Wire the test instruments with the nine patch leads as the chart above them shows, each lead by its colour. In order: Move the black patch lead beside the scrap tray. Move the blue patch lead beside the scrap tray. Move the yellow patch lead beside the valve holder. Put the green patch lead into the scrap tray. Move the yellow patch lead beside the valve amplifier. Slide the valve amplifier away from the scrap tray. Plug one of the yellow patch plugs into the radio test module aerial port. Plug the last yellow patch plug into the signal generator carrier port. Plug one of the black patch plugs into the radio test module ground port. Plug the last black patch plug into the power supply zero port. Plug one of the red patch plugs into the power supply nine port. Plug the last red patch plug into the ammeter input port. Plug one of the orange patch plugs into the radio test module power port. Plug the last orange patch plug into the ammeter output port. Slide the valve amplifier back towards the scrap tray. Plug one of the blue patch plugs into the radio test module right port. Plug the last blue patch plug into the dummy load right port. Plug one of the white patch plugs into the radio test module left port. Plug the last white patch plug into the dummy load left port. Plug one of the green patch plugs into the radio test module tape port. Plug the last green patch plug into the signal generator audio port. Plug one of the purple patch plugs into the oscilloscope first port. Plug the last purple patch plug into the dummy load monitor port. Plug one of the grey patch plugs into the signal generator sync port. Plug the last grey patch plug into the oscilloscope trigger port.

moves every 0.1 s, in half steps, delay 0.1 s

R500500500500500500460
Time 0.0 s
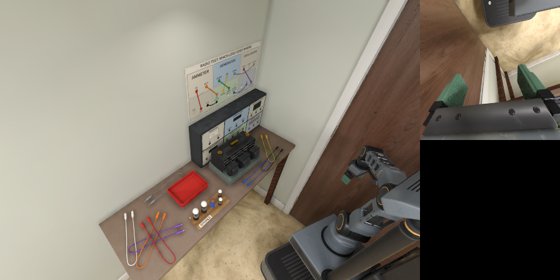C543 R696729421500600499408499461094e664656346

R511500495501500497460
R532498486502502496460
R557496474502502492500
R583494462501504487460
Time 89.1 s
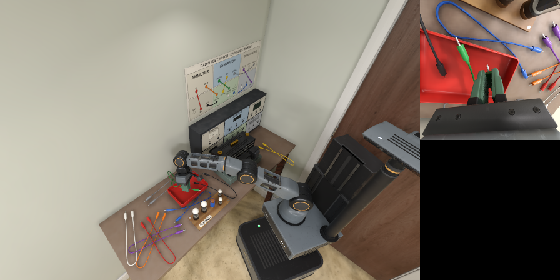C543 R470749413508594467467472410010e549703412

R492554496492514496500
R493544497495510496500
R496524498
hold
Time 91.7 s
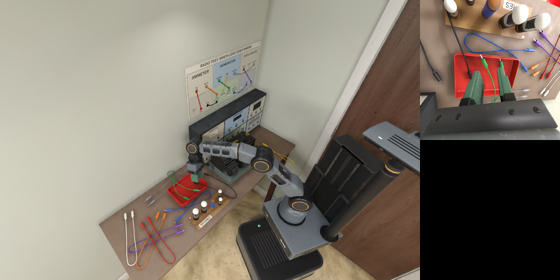C543 R491727422506594465457471414027e571674413

R611432552507500493500
R613442555506500494500
R617448557507502496500
R617458562508502494500
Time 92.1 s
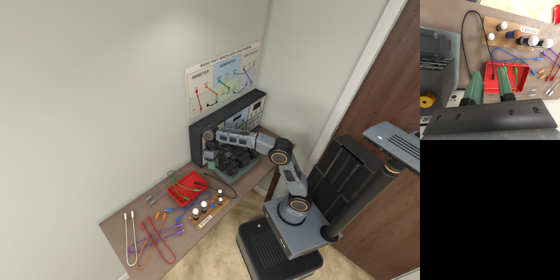C543 R514713433508595470456476413027e589663412

R619468565508502494500
R618480571507502493500
R618490573506504494500
R618500573506504494500
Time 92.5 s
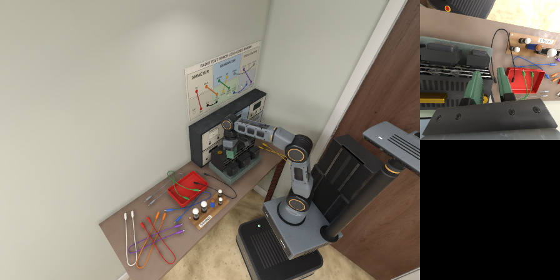C543 R536708445510596474454482413027e601658410

R621508574504504492500
R621516574506506491500
R619522572507506493500
R619528568508508494500
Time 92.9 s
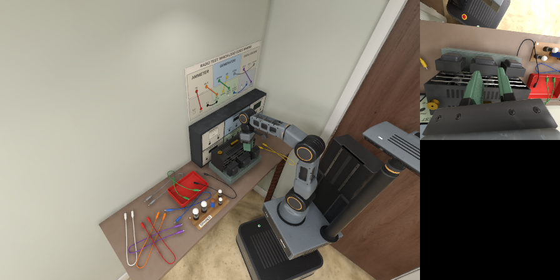C543 R564710461514596477450487415027e612656407

R619534565509510496500
R617542562511510495500
R617548557511510495500
R616556553511510498500
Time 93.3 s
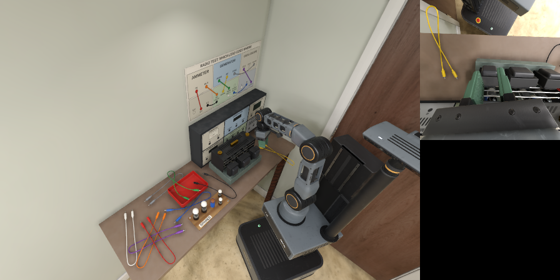C543 R589717474514597483444494418027e616656406

R616564548512510500500
R613572541508510502500
R611578534507508503500
R610584528506506506500
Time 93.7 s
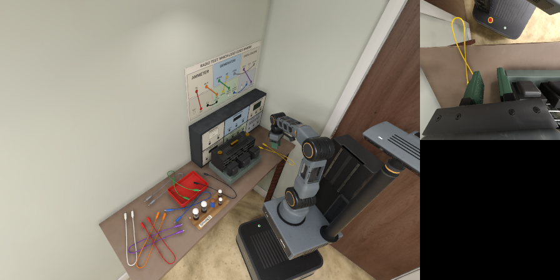C543 R613731482512598487438497422027e618656409

R605586522507506507500
R598584514510506508500
R589578508513506508500
R561564505514504510500
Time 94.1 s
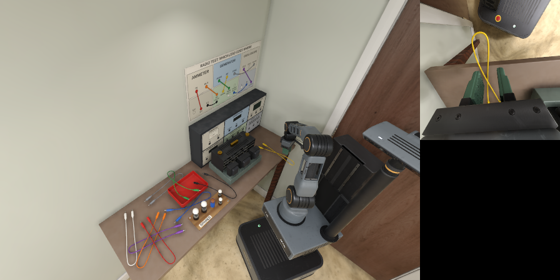C543 R631746486506599492435498424027e621657415

R534550504514504510500
R514528503
hold
hold
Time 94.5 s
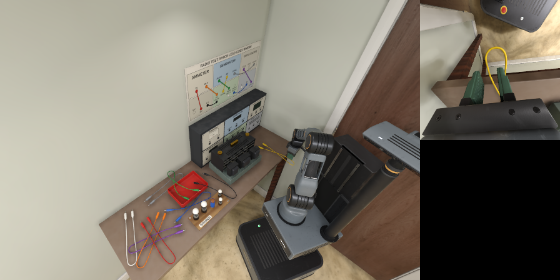C543 R640757486500600500433500426027e625658418

hold
R499514503
R501526504
R501532504
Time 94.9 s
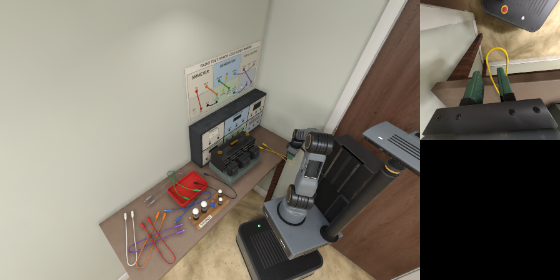C543 R640759487500600500433500426027e625659420

R501530502
R500530500
R500524500
R500514500
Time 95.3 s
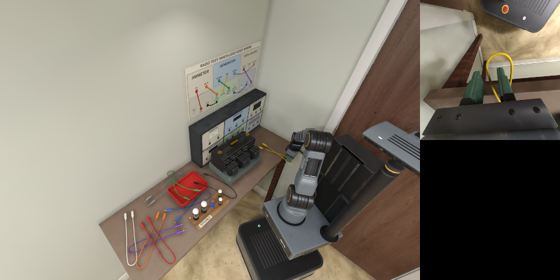C543 R640765487500600500433500426027e626660423

hold
hold
R500498500500500500472
hold
hold
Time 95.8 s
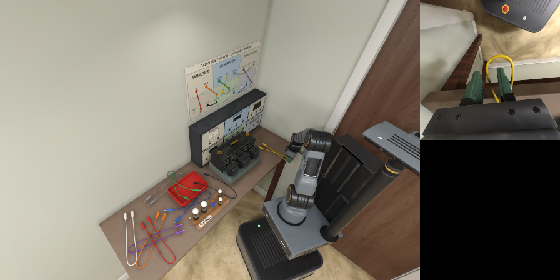C543 R640766487500600500433500426023e626660424

hold
hold
hold
hold
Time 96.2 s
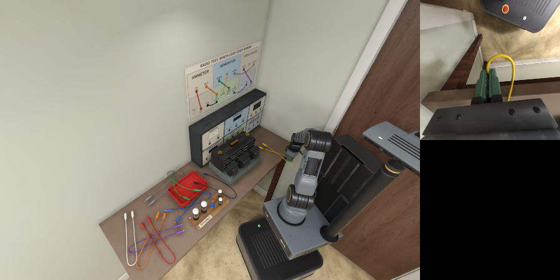C543 R640766487500600500433500426002e626660424

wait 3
R496484486497508495500
R487466470494518492500
R474452453493528490500
R460446443492534491500
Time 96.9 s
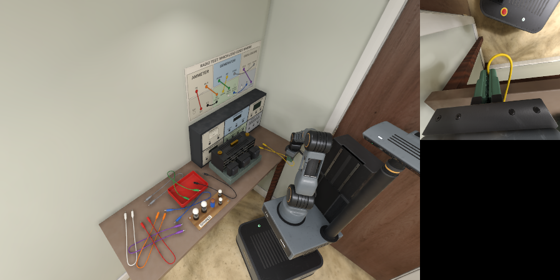C543 R639761483504600497427501432002e623658417

R444446441494538492500
R434452443496538493500
R429458446497538495500
R426462446499538496500
